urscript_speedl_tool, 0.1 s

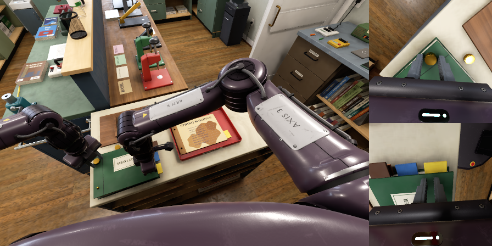R -134 614 209, 0 100 0, 32 0 -95, 13. L -369 610 230, 0 100 0, 47 0 88, 31. Base. Head -6 55. Camera 660, 0 82 57, 100 0 0

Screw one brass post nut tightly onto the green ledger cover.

speedl(in_tool([0.000, 0.000, 0.000, 0.00, 0.00, 0.00]), a=5) # right
rq_move(225) # right
speedl(in_tool([-0.006, 0.007, 0.003, 0.01, 0.00, -2.19]), a=5) # left
rq_move(184) # left
set_base([0.000, 0.000, 0.00])
set_head([0.00, 0.00])
